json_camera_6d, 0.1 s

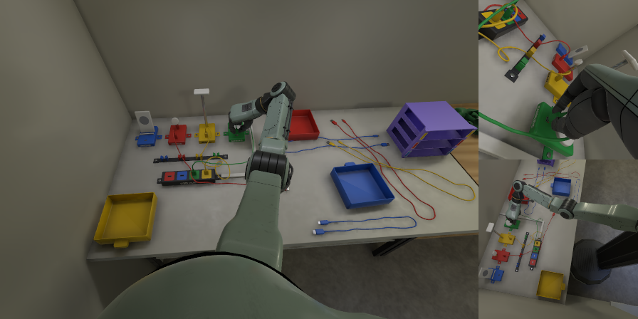R -9 -122 952, -16 42 89, -99 -12 -12, 0, tips 13 45 148, 21 70 151, 8 54 76, -14 51 67. Base. Head -17 51. Camera 720, 0 -62 -78
{"arm": {"position": [-0.009, -0.122, 0.952], "rotation": [-0.057, 0.900, -0.433, -0.986, -0.119, -0.118], "gripper": 0.000, "thumb": [0.013, 0.045, 0.148], "index": [0.021, 0.070, 0.151], "middle": [0.008, 0.054, 0.076], "ring": [-0.014, 0.051, 0.067]}, "base": [0.000, 0.000, 0.000], "head": [-0.298, 0.899]}

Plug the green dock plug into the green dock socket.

{"arm": {"position": [-0.008, -0.119, 0.956], "rotation": [-0.056, 0.898, -0.436, -0.986, -0.118, -0.116], "gripper": 0.000, "thumb": [0.022, 0.074, 0.137], "index": [0.027, 0.038, 0.137], "middle": [0.008, 0.054, 0.076], "ring": [-0.014, 0.051, 0.067]}, "base": [0.000, 0.000, 0.000], "head": [-0.295, 0.898]}
